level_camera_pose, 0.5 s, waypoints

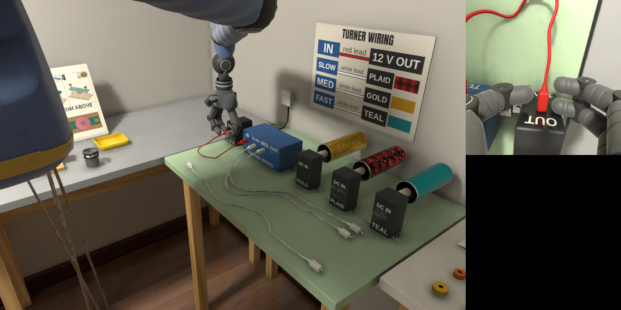R -39 537 1244, -1 100 0, -63 -1 78, 23, tips 0 -24 159, 15 21 160, -15 22 160. Base. Camera 586, -1 45 89, 100 2 0
R490634561499600500437499578023t500500500i500500500m500500500 B500500500

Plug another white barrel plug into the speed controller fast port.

R489631560499600500436499577023i500502500m500501500
